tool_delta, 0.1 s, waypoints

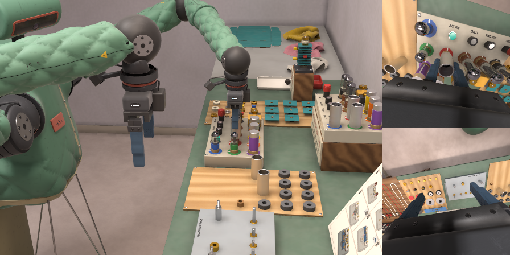R -104 446 879, 0 100 0, 7 0 100, 110. L 123 685 1493, 0 100 1, 13 -1 99, 32. Base. Camera 793, -1 42 91, 100 3 0

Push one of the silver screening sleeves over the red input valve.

R499500500500500500500 L500499520500500499469 B500500500
